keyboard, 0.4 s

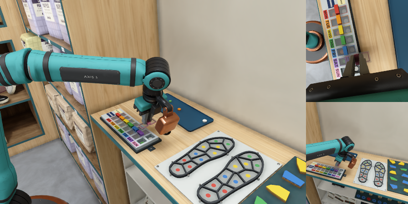R -55 454 735, -22 92 31, 81 -1 59, 13. Camera 523, -3 46 89, 100 7 0

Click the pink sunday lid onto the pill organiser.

> a5 f19 s37 x13
